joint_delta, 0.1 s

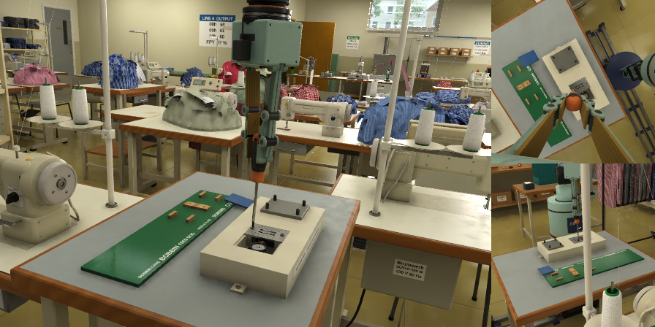R joints 20 23 115 0 43 107, 633 -222 227, 0 0 -100, -80 59 0, 32. Torso joints 153. Base. Camera 377 505 417, 35 -90 -28, -93 -38 5

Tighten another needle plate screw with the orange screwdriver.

R501500502501496631468
